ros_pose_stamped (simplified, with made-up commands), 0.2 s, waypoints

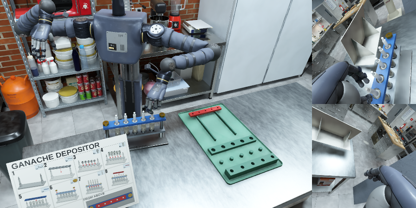R 379 -270 402, 0 0 -100, 100 0 0, 96, tips 15 -12 123, 21 106 124, 4 106 125, -13 107 122, -28 104 102. L 479 284 211, 5 0 -100, -94 35 -5, 23, tips 15 -28 124, 24 -66 125, 6 -65 125, -10 -40 59, -22 -40 54. Base. Camera 1350 443 914, -79 -13 -60, -18 98 2
right_pose: {position: {x: 0.3791, y: -0.2703, z: 0.4018}, orientation: {x: -0.707, y: -0.707, z: 0.000, w: 0.000}}
right_gripper: {position: 0.0960}
right_thumb: {thumb_x: 0.0149, thumb_y: -0.0121, thumb_z: 0.1231}
right_index: {index_x: 0.0211, index_y: 0.1057, index_z: 0.1242}
right_middle: {middle_x: 0.0039, middle_y: 0.1063, middle_z: 0.1253}
right_ring: {ring_x: -0.0125, ring_y: 0.1067, ring_z: 0.1216}
right_little: {little_x: -0.0282, little_y: 0.1044, little_z: 0.1022}
left_pose: {position: {x: 0.4788, y: 0.2835, z: 0.2108}, orientation: {x: -0.570, y: 0.821, z: -0.014, w: 0.022}}
left_gripper: {position: 0.0227}
left_thumb: {thumb_x: 0.0149, thumb_y: -0.0277, thumb_z: 0.1242}
left_index: {index_x: 0.0243, index_y: -0.0656, index_z: 0.1252}
left_middle: {middle_x: 0.0058, middle_y: -0.0653, middle_z: 0.1251}
left_ring: {ring_x: -0.0098, ring_y: -0.0405, ring_z: 0.0586}
left_little: {little_x: -0.0217, little_y: -0.0400, little_z: 0.0536}
base: {forward: 0.0000, left: 0.0000, turn_left: 0.000}

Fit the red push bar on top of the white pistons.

right_pose: {position: {x: 0.3789, y: -0.2705, z: 0.4018}, orientation: {x: -0.707, y: -0.707, z: 0.000, w: 0.000}}
right_thumb: {thumb_x: 0.0149, thumb_y: -0.0120, thumb_z: 0.1231}
right_ring: {ring_x: -0.0126, ring_y: 0.1067, ring_z: 0.1216}
left_pose: {position: {x: 0.4778, y: 0.2831, z: 0.2390}, orientation: {x: -0.570, y: 0.821, z: -0.014, w: 0.021}}
left_gripper: {position: 0.0240}
left_thumb: {thumb_x: 0.0150, thumb_y: -0.0267, thumb_z: 0.1242}
left_index: {index_x: 0.0243, index_y: -0.0665, index_z: 0.1252}
left_middle: {middle_x: 0.0058, middle_y: -0.0664, middle_z: 0.1252}
left_ring: {ring_x: -0.0100, ring_y: -0.0409, ring_z: 0.0621}
left_little: {little_x: -0.0209, little_y: -0.0387, little_z: 0.0573}
base: {forward: -0.0001, left: 0.0000, turn_left: 0.000}
